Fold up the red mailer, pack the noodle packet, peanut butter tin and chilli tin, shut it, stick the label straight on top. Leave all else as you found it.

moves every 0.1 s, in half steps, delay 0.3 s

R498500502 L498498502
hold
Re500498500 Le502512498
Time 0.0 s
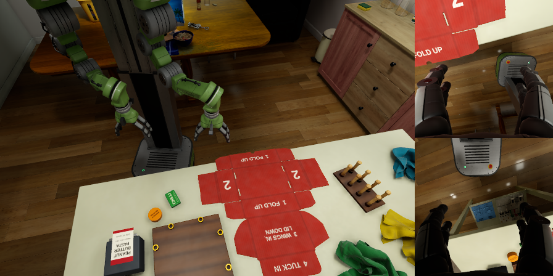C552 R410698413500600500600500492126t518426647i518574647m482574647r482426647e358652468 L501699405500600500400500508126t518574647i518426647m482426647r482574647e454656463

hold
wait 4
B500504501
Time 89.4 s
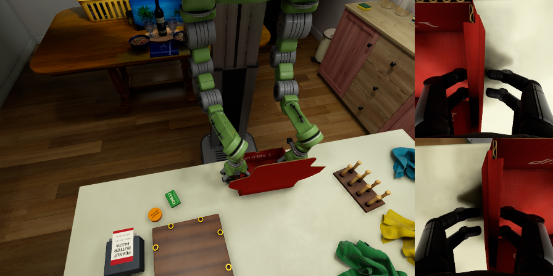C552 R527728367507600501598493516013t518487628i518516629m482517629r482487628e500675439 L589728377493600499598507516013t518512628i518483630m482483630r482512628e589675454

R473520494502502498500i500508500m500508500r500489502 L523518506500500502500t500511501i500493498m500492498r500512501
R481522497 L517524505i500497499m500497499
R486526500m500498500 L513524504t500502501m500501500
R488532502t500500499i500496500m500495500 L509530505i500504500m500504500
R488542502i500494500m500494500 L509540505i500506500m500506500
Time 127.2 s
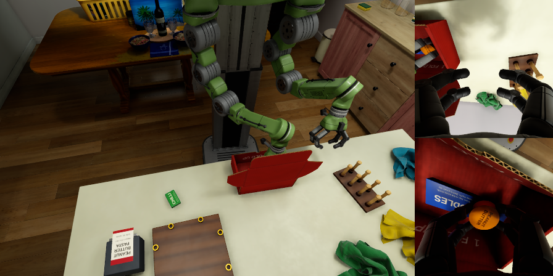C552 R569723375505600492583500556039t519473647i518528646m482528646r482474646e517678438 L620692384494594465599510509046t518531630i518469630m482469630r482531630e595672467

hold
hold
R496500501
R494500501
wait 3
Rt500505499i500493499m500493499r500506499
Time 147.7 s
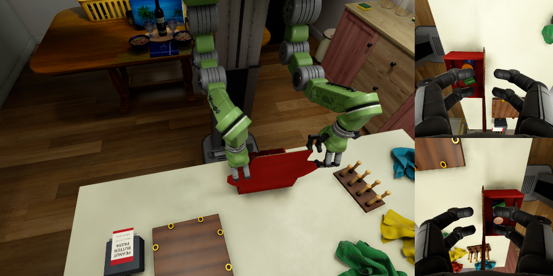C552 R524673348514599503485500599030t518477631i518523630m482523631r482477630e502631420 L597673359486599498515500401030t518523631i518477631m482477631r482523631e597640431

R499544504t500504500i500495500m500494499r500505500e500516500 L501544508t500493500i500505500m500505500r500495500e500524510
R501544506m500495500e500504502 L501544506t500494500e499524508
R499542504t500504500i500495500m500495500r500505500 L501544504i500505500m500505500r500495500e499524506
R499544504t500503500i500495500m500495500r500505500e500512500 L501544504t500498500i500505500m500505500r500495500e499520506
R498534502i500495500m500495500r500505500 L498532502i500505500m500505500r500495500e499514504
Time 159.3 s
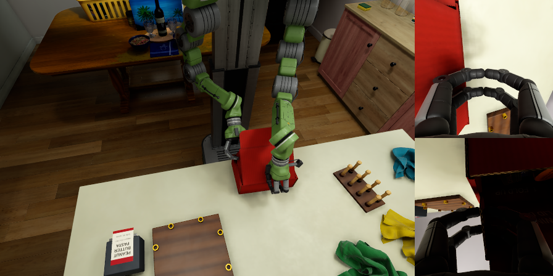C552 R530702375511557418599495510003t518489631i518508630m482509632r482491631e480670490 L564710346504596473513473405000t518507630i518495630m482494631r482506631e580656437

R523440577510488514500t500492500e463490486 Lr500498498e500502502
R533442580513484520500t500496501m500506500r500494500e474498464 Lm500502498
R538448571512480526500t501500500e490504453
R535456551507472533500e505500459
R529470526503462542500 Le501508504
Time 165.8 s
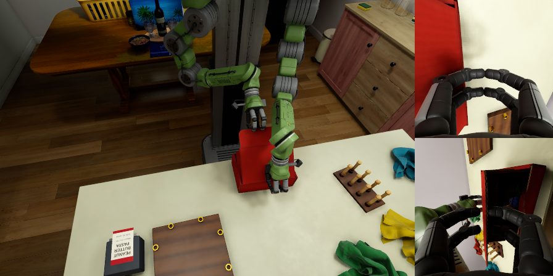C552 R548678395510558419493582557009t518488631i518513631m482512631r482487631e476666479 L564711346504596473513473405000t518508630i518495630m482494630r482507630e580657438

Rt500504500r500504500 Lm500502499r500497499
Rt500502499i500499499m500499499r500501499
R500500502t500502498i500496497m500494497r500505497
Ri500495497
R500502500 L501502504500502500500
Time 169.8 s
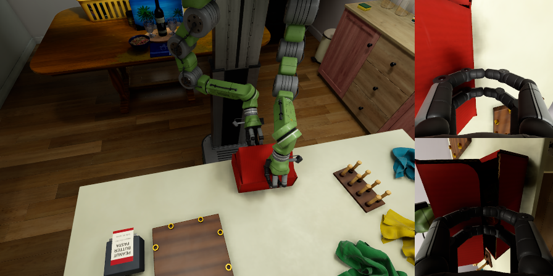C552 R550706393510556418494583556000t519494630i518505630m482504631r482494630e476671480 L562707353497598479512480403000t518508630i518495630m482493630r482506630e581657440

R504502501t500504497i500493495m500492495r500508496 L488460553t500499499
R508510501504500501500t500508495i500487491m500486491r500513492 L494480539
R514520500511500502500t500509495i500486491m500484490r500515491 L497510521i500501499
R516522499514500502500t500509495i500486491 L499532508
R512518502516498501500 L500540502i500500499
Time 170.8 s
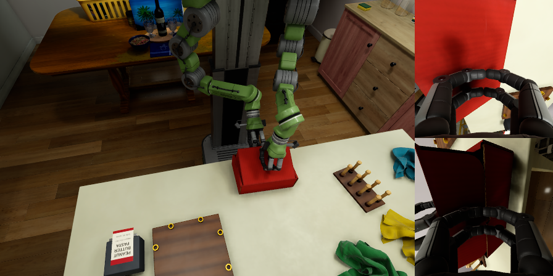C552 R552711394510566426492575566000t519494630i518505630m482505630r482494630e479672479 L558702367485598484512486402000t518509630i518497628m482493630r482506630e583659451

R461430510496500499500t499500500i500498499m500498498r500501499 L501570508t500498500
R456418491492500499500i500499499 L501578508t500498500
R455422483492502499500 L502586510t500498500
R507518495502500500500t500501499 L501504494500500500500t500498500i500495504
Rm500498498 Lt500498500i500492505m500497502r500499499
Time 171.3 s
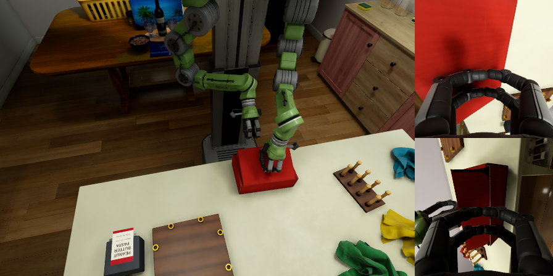C552 R546699402510565424492576564000t518492630i518505630m482506631r482494630e472668481 L558703367486598484512486402000t518510629i518499625m482495628r482507630e583659449

R520532497r500502499 Lt500501500i500491505m500495502r500502500
L502506500i500491503m500494501r500504500
hold
Li500495502
Lt500499500i500497502m500500501
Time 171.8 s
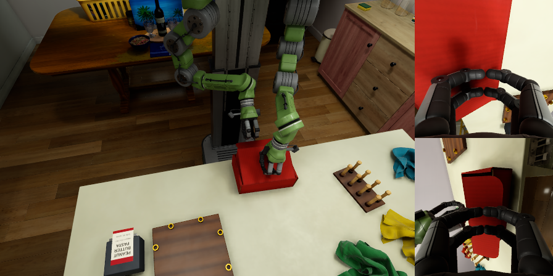C552 R545699400510565425492576564000t518492630i518505630m482506630r482493630e471668482 L558704365486598486511488401002t518511630i518493629m482492630r482508630e583658448

Li500499502r500499500
R501500504 L500500500500500500500t500497500i500502501m500502500r500497500
R499494520494500501500 Lt500496500i500504500m500505500r500496500
R502488536486500500500 L500500502i500505500r500496501
R505482544477498498500 Lt500497501i500505500m500505500r500496500
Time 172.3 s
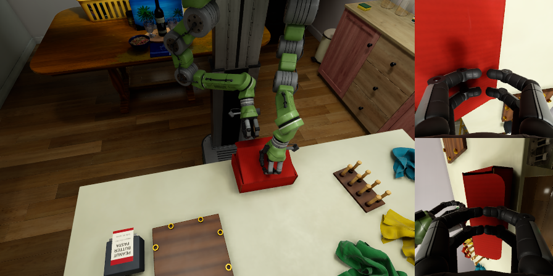C552 R545699401510565424492576564000t518492630i518505630m482506630r482493630e471668482 L558704365486598485512486402007t518511630i518488631m482489631r482511630e583659449

R510476537473498496500 L502498500t500496501i500504500m500504500r500496500
R514470514477500498500 L503494491496498501500t500500499i500502499m500502499r500498499
R517470493484500499500 L507494481494496501500t500497498i500506497m500506497r500494497
R514474486489500498500 L509500470493494495500t500498498i500505497m500505497
R508482489494500499500 L511510466494496489500
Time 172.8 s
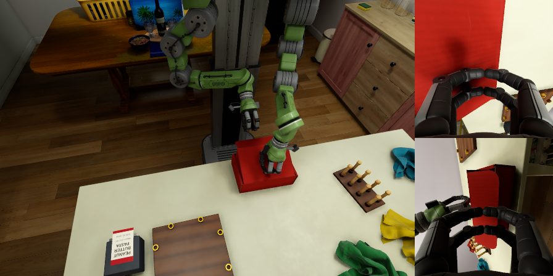C552 R547694408512552415493586551000t518492630i518505630m482506630r482493630e464667477 L558704365486598485512486402000t518507631i518494632m482494632r482507632e583658448

L510514462493496485500
R500496500 L512518464491498485500t500498499i500503498r500496498
L513518467490498487500
Rr500501499 L514522473490498489500m500504498
Ri500497499 L515522477490498489500t500499499
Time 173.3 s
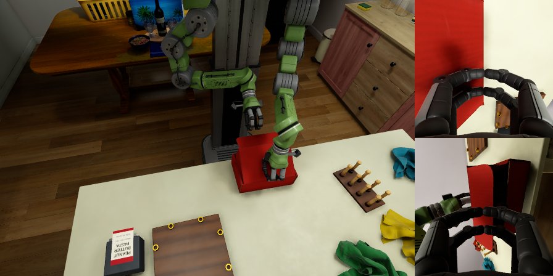C552 R549689405512546412494589545000t518492630i518505630m482506630r482493630e466668476 L561706356494598479514480403000t518507630i518495631m482494631r482506631e582658444

L513518480490498491500m500503498r500497498
L508512489493498495500
hold
Rr500502499 L503502504498500498500
hold
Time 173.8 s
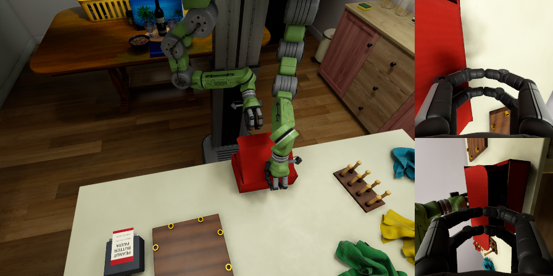C552 R549689405512546412494589545000t518492630i518505630m482506630r482493630e466667476 L564711349503596472514472405000t518507630i518495631m482494631r482506631e580658441

R504504501498500500500
R510516496496498499500
R515526491496496499500 L503504506500500500500i500502498m500502498r500497498
R512524486 L505504507504498501500
R508520485500498500500 L510504509506496501500
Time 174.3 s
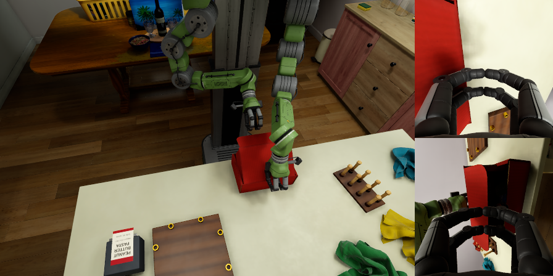C552 R549690405512545412493589545000t518492630i518505630m482506630r482493629e466668476 L564711348503596471514471405000t518507630i518495631m482494631r482506631e580659441

R504522489502498500500 L508504509r500498498
R503528493m500497499
R503530493504500501500 L501502506500500500500
R503530491506500501500t500502499i500497498m500496498r500503499 Lt500499499
R503534483508500501500t500503498i500495497m500494497r500505498 L501500504
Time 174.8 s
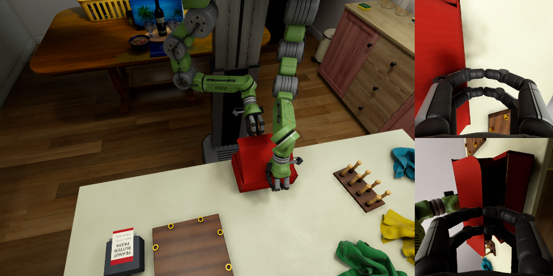C552 R551697401515544412493590544000t518492630i518505630m482506630r482493629e468669478 L566711349503597475516474405000t518507630i518494630m482494630r482507631e581658440

R504536477511500502500t500504499m500493497r500506498
R505528471511500502500 L500498502
R506520473511500502500t500504498i500494496m500493496r500507497
Rt500504498i500493496m500492496r500508497
R501502496t500505497i500492495m500491495r500509496
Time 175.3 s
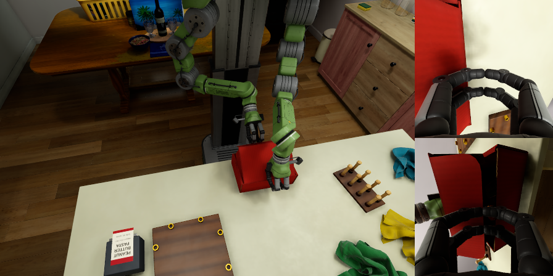C552 R552705397514551415492586550000t518493630i518505630m482505630r482493630e472671479 L566712350503597475516475405000t518507630i518495630m482494630r482507630e581658440

Rt500506497i500491495m500490494r500510495
Ri500490495m500489494r500510495
Rt500507496i500489494m500488493r500511494 L499496504
Ri500489493m500487493r500512494 L496490515503502506500
Ri500488492m500487492r500513493 L492482528506502511500
Rt500508495i500487491m500486491r500513492 L488474538507502515500m500501499
Rm500485491r500514492 L485470545507502517500
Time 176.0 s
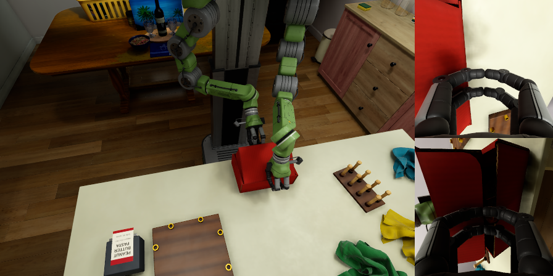C552 R553707394513554417492584553000t518494630i518505630m482505630r482494630e475672480 L566711350503597475516474405000t518507630i518495630m482494630r482507630e581658440

Rt501509494i500486490m500485490r500515491 L482466550507504519500
Ri500485490m500484489r500515490 L482466550507504517500
L484466549506502511500
R500502500502500500500 L487470547t500499499
R500508498506500501500i500486490m500485490r500514491 L492482538
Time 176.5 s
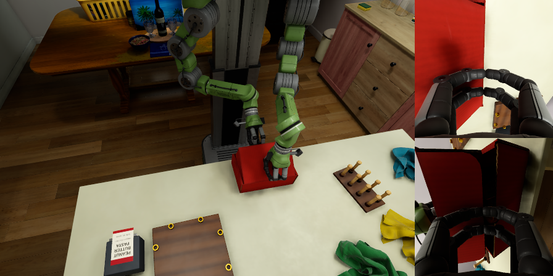C552 R553707394513554417492584553000t518494630i518505630m482505630r482494630e475672480 L562704359490597480517481403000t518508630i518496629m482493630r482507630e583658446

R499512496512500502500t499504497i500492495m500492495r500508495 L496496527
R501512496517500503500t499500500i500498499m500498499r500502499 L498510514i500500499m500502499
R501510496519500503500t500500499m500498498r500501498 L499516506i500499500
R501504496t500500499i500499498r500500499
Rt500502499i500498498m500496497r500501499
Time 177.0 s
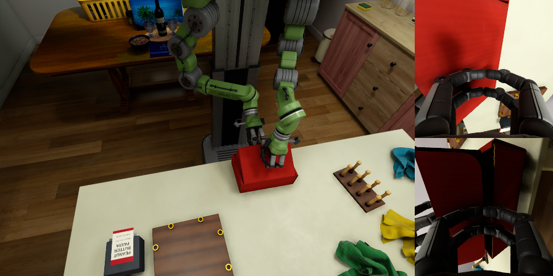C552 R553709394513557419491582556000t519493630i518505630m482505631r482495630e476672480 L559698369485597482516484403000t518509630i518496629m482493630r482506630e584658453

Rt500506497i500492495m500490494r500507496
Rt500509494i500486491m500484490r500513492 Lt500499499
R502498500502500500500t500509494i500486490 L500506502
R500500502m500484490r500513491 L500510502t500499500
R499500504m500484490 L500514500t500499500m500503499
R499500504502500502500r500514491 L500516500
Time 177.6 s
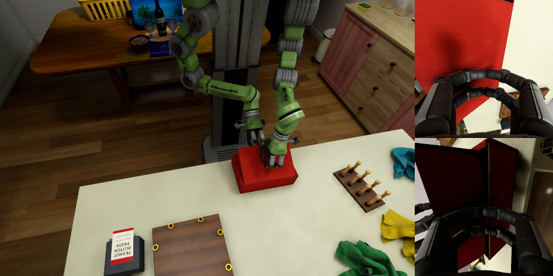C552 R553710394513564424490577563000t518493629i518505630m482506630r482495629e478671480 L559700369485597482516485402000t518509630i518496629m482493630r482507630e584659453

R499500504t500509494i500485490m500483490 L500516500
R499502506 L500518500
R499502508502500500500t500506496i500489493m500488493r500511494 L500520502
R499502506504500499500t500502499i500496498m500495497r500504498 L500524502
R499500506t500500499i500498499m500498498r500501499 L500526502
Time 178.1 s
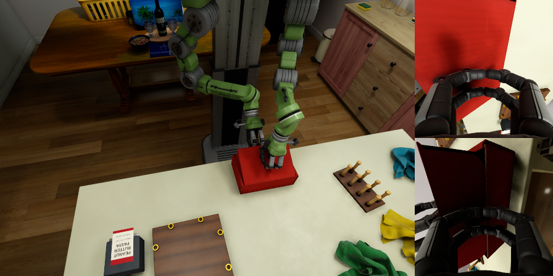C552 R552711395513565425489576564000t518494629i518505630m482505630r482495629e477671480 L559701369485597482516485403000t518509630i518496628m482494630r482507630e584659453

R500500500500500500500t500500499i500499499m500498498 L500498502i500498501
hold
R501498496t500501500r500501499
hold
hold
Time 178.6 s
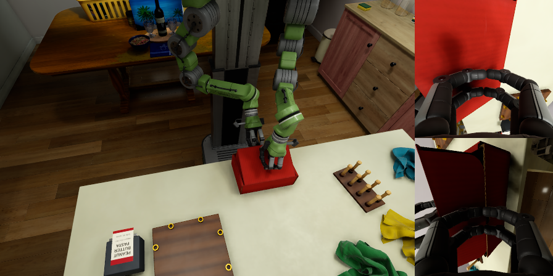C552 R552711396513566426489575565000t518492630i518505630m482506631r482494630e477671480 L559702369486598483516486402000t518509630i518496628m482494630r482507630e584659452

hold
Rm500498498
Ri500498499 Li500500501
Rr500500499
R500494498 L502496500m500502498
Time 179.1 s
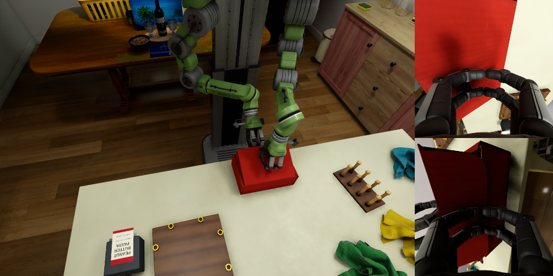C552 R552711396513566426489575565000t518492630i518505630m482506630r482494629e477671480 L559702369485597483516485403000t518509630i518495628m482494630r482507630e584659453

R499488494 L502494498
R500492488 L502494500i500501500
R504498485498500500500m500498499 L500498502m500502499
R503502483t500502499r500500501 L499500504t500498499
R503502483498500500500 L499502504
hold
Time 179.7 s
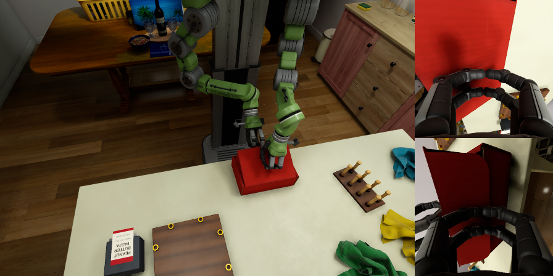C552 R552710395513566426489575565000t518492630i518505630m482507630r482494628e477671480 L559701369485597482516485403000t518509630i518496629m482494630r482506630e584659453

L501502504i500499500
Lt500498499
Rr500498500 Lt500499499
R502498500 L502502498500498502500
R499496506504498501500m500498499 L503502481500496502500
R498494511506496501500r500499501 L506502465502496502500
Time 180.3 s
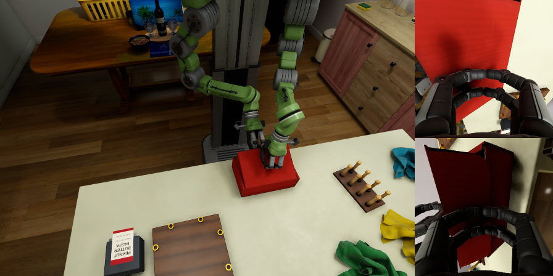C552 R552710392513565425489576564000t518492630i518505630m482507630r482495628e479671480 L559701369485597482516485403000t518509630i518497628m482493630r482506630e584659453

R497500509506498501500 L507510456
R499506504506500501500t500503498i500494497m500495497r500504498 L507518458500498500500t500497498i500503498m500505497r500495497
R499510504506500501500t500507496i500489493m500489493r500510494 L508526462t500493496i500509494m500510493r500490493
R500508502504500501500t500510494i500485490m500485491r500514492 L509522466i500508495m500510494
R501504496i500486491r500514493 L505512481t500499500i500502500m500503499r500497499
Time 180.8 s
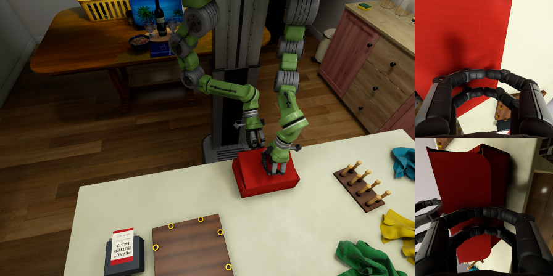C552 R552710394514567427487574566000t518493630i518505630m482507629r482493629e478671480 L560702362485597484518487403000t518509630i518495629m482493630r482506630e584657447

R502500488m500486492 L501504494t500500501i500500501m500501500r500499500
R504498485r500514492 L500502502t500501500i500499500
R504496485t500509495m500485491r500514492 Lm500501499r500499499
R504496485r500514492 L499502506t500499499
R504496485 Li500499501
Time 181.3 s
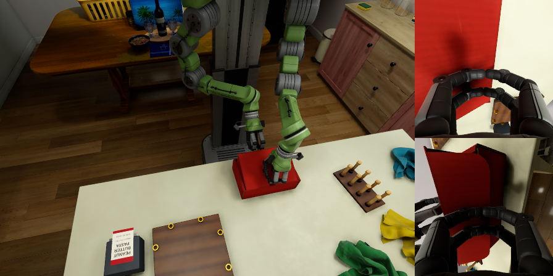C552 R552711392514569429487572568000t518494629i518504629m482505629r482494629e479671480 L561706356485597483519486403000t518508630i518496629m482494630r482506630e583656441

R504496489t500504497i500492495m500490495r500508496
R503496493t500499500i500499500m500497499r500501500
hold
Ri500499499m500497498r500500499
R500494500t500503498i500495497m500493496r500504497
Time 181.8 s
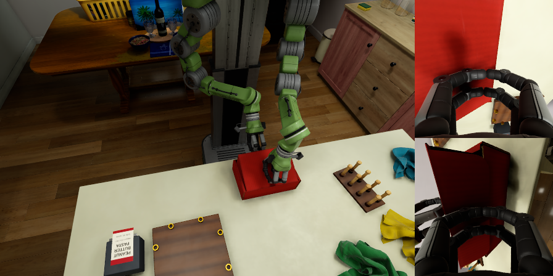C552 R552711389514569429487572568000t518493630i518504630m482506630r482495630e482672479 L561706356485597483519486403000t518509630i518497628m482493630r482507630e583656442

R497482505t500507495i500489492m500487491r500510493 Lm500502499r500498499
R492470513498500498500t500510494i500486490m500483489r500513491
R489462522493500497500m500484490
R488460528489500498500 L500502502
R490462536486502498500 L500498498
R494464539479502497500m500484491r500514492 L500496490498500498500
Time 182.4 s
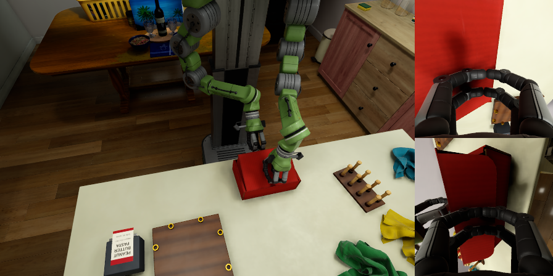C552 R552708390514569429487573567000t518493629i518504629m482505630r482495629e480671480 L561706356485597483519486403000t518509630i518496628m482493630r482507630e583656442

R501462528475500494500t500509495i500486492r500515492 L503494481497498494500
R505462515475500494500m500484490r500515491 L506496475496498490500t500497498i500503498m500505497r500495497
R505468505479500495500 L511506470493498485500t500493496i500509495m500510494r500490494
R504474501483500497500 L515514469491496479500t500494496i500508495
R502486500489500498500t500504497i500492495m500490494r500509495 L516518471491496481500t500499500i500501500m500503499r500497499
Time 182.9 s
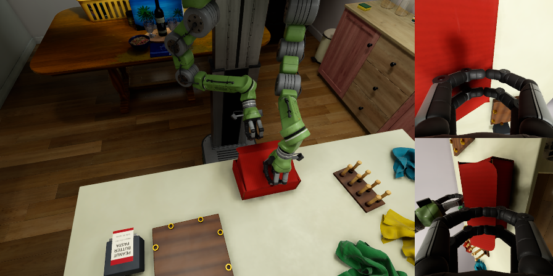C552 R550697398516557419490582556000t518494629i518504629m482505630r482494630e471669481 L561706354487598483519485403000t518509630i518495629m482493630r482507630e583655440

R502494502t500500499i500499499m500497498r500502499 L514518475490498486500t500501501i500499501m500501500r500499500
Rt500500499m500498498 L517520477490498489500t500501500
Rt500500499i500499499r500502498 L515518479490498491500m500501499r500499499
Rr500502498 L510512488t500498498i500503498m500504497r500496497
Rm500497498 Lt500494496i500509494m500509494r500490493
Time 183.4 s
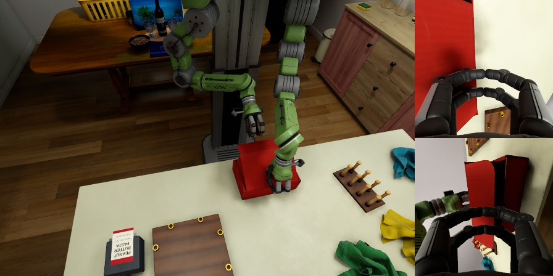C552 R550692398517546413492589545000t518493630i518504630m482505631r482494630e468669480 L565709346501597477519477404000t518508630i518495629m482494630r482506630e580655436

Rr500502499 Lt500491494i500512491m500512491r500487490
Lt500496498i500505497m500506496r500493496
R500502502r500502499 Lt500501501i500499501m500499501r500500501
R500516502498500500500 Li500498501
R502528500496498501500m500498498 Lt500501500m500499500
R504532497496498501500 L502502502500500500500r500499499
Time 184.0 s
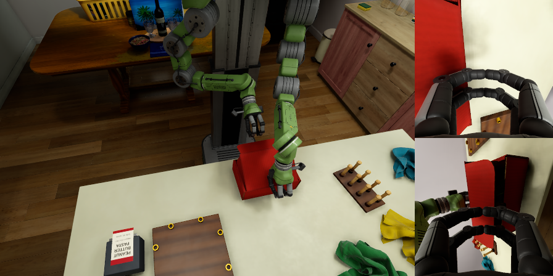C552 R551692398517546413492589545000t518492630i518505630m482506630r482493630e468669480 L567712342505596473519473406000t518507628i518496628m482495628r482506628e580655435

R503528493 L502502502502500500500t500496497i500506496m500505496r500494495
R504522487 L503502504504500499500t500492495i500511492m500510492r500489491
R505516481502500502500t500502500 L505502503504500501500t500492495i500512492m500511492r500488491
R505516481504500501500 Lt500497499i500505498m500504498r500495497
R505520481506500501500 L502500502500500500500t500502501i500499501m500498502r500501501
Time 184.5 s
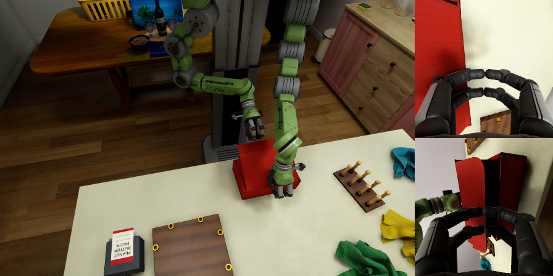C552 R551698397517544412491590543000t518492630i518505630m482506630r482493630e468670480 L567712342505596474519474405000t518508629i518495628m482494628r482507629e580655434

R506524477509500503500 Li500498501
R506524473511500502500t500503498i500495497m500495497r500504498 Lm500498501
R508520472511498502500m500494497r500505498
R506516475511498502500i500493497m500493497r500506498 Lt500496498i500506497m500504497r500494497
Rt500504498i500492496m500492496r500507497 Lt500492495i500512492m500509493r500489492
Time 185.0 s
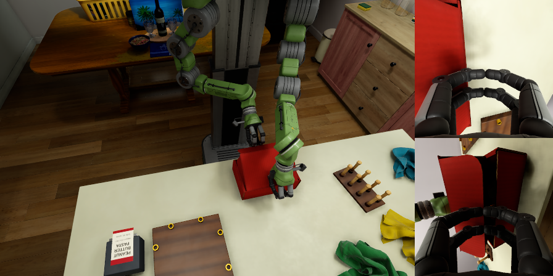C552 R552704392517548414490588547000t518493630i518506630m482506630r482493630e473671481 L568712342505597476519476405000t518509629i518495629m482494628r482508629e580654433

R501502496m500491496r500507497 Lt500492495i500512492m500510493r500488492
Rt500505498i500492496m500490495r500508496 Lt500497498i500505497m500504498r500495497
Rt500506497i500491495m500490494r500509495 Lt500502501i500499501m500497502r500502501
Ri500490495m500489494r500510495 L499500504500500502500i500498501
Rt500507496i500489493m500488493r500511494 L494494513501502508500
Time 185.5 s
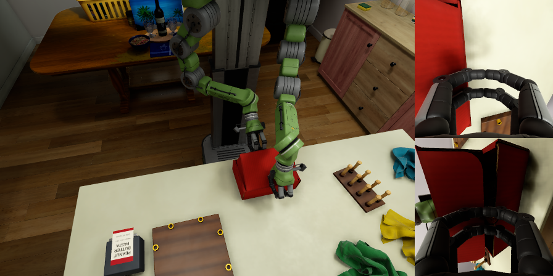C552 R553707387517554418489584553000t518493629i518505630m482505630r482494629e478672481 L568712342504597476519476405000t518507628i518496628m482495627r482506627e580654433

Ri500488493m500487492r500512493 L487488522504504513500
Rt500508496m500486492r500513493 L483482531505504517500t500496498i500505497m500504497r500494497
R500500502502500500500t500508495i500487491m500486491r500514492 L481482533507504521500t500492495i500510493m500509493r500489492
R500502500508502501500t500509495i500486491m500485491 L483484531507504519500t500493496i500507495m500507495r500491494
R499506496515502504500t500509494i500485490m500484490r500515491 L486490525505502515500t500498499i500500499m500501500r500499500
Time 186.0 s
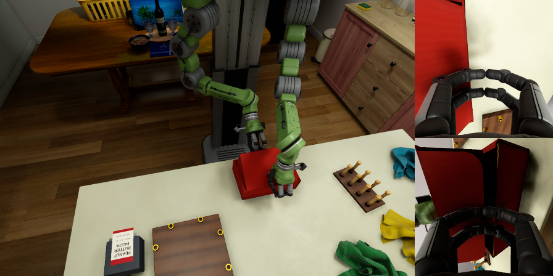C552 R553707387517554418489584553000t518494630i518505630m482505630r482494630e478672481 L566711344499598478519479404000t518509629i518495628m482494628r482508629e581654434

R499512494521500505500r500515490 L491498518t500500501i500497502m500497503r500502502
R499512494523500504500m500484489 L494504511m500497502
Lt500500501
R500500498506502501500 L497504507t500500499i500496501m500501500r500499500
Lm500502500r500498500
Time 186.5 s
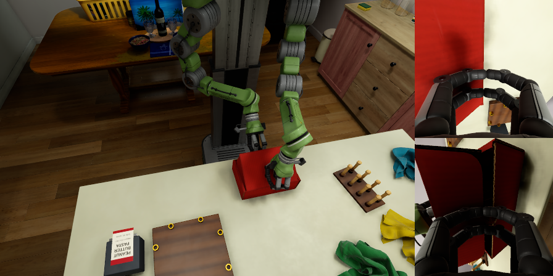C552 R553709387515561423487579560000t518494630i518505630m482505631r482495630e480672480 L562707350486597482519485403000t518509629i518497627m482493628r482507628e583654437

Lt500499499m500503500r500497500
Rt500507495i500488492m500487492r500511493 L499504504m500503500
R496500501t500502498i500495496m500494496r500505497 L499508506
R492502503500498500500t500500499i500498498m500497498r500501498 L497512507500500500500
R493504505m500498498r500501499 L497516509
R495502507t500500499i500499499 L497518509r500497499
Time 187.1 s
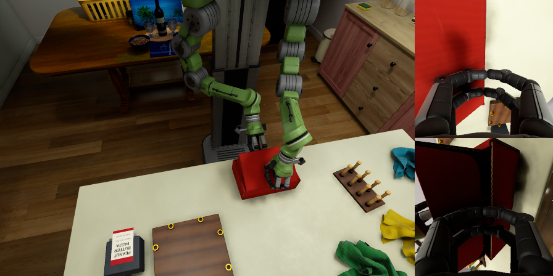C552 R553710386514566427487575565000t518494630i518505630m482505631r482495630e482672479 L562708351486597483519486403000t518511629i518498627m482493629r482507630e583655437

R499500504t500505497i500492495m500491494r500507496
Rt500509495i500487491m500485490r500512492
Rt500509495i500486491m500484490r500513491
Rm500484490
R502498500 L499514506i500496503
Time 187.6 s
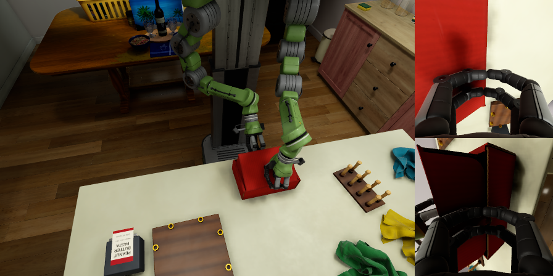C552 R551711388515566427486575565000t518493629i518505630m482507630r482495629e481672480 L562708351486598483519486403000t518511629i518498626m482493630r482506630e583655437

R499498508i500486491r500513492 L497516507r500498499
R497496517t500509495m500484491 L497518509
R495496521t500509494i500485490m500483490r500514491
R494496525 L499514506
R493496530i500485490m500484490 L499510506
R492496528t501507496i500489493m500488492r500511493 L499512506
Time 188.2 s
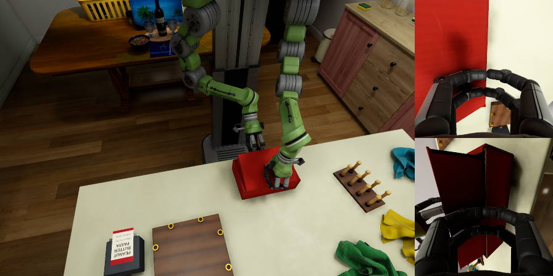C552 R551710389515566427486575565000t518494630i518505630m482505630r482495629e479671481 L562709351486598484519486403000t518511629i518497627m482493630r482506630e583655437

Rt501502498i500495497m500494496r500505497
R499498506t500500499i500498499m500498499r500501499 Lt500498500
Ri500499499 Li500497502
Rm500498498
L499504506
